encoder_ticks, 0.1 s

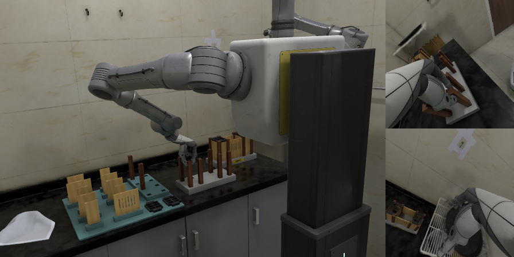R joints 58 88 -34 86 -99 77 -158, 634 -480 533, 0 0 -100, 99 -14 0, 104, tips 9 -10 133, 25 112 135, 7 113 135, -11 113 131. L joints 78 46 -107 107 85 -17 -14, 558 48 143, 1 -2 -100, -4 100 -2, 4, tips 16 -35 134, 18 -64 136, 7 -48 68, -11 -46 60. Torso joints 796. Base. Camera -608 692 647, 84 -48 -25, -51 -86 -5
2710,3047,1664,3031,924,2919,252,104,9,-10,133,25,112,135,7,113,135,-11,113,131,2936,2566,832,3266,3016,1857,1884,4,16,-35,134,18,-64,136,7,-48,68,-11,-46,60,796,0,0,2048

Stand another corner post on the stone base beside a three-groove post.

2710,3046,1664,3031,924,2919,252,104,9,-10,133,25,112,135,7,113,135,-11,113,131,2935,2566,832,3266,3015,1857,1885,0,18,-47,131,19,-52,132,7,-48,68,-11,-46,60,796,0,0,2048
